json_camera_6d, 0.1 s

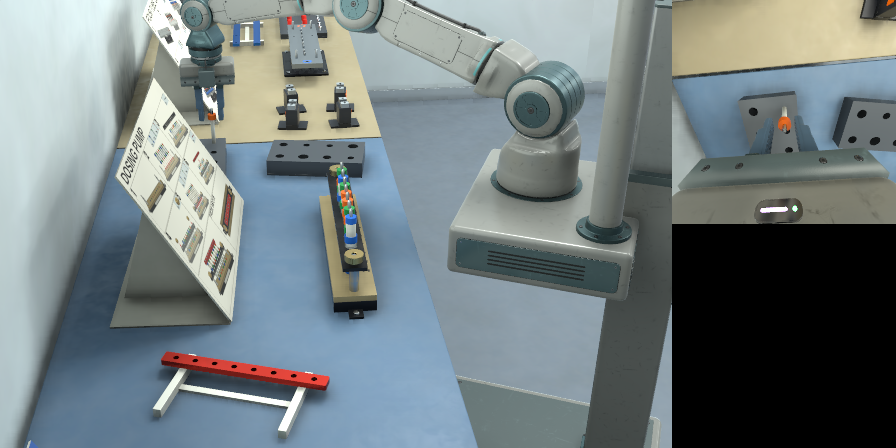R -267 -235 1987, 2 87 49, 100 -5 6, 30. Base. Camera 844, -1 -88 -48
{"arm": {"position": [-0.267, -0.235, 1.987], "rotation": [-0.081, -0.488, 0.869, 0.997, -0.055, 0.062], "gripper": 0.030}, "base": [0.000, 0.000, 0.000]}

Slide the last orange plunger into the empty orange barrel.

{"arm": {"position": [-0.266, -0.226, 1.992], "rotation": [-0.082, -0.488, 0.869, 0.997, -0.054, 0.063], "gripper": 0.030}, "base": [0.000, 0.000, 0.000]}
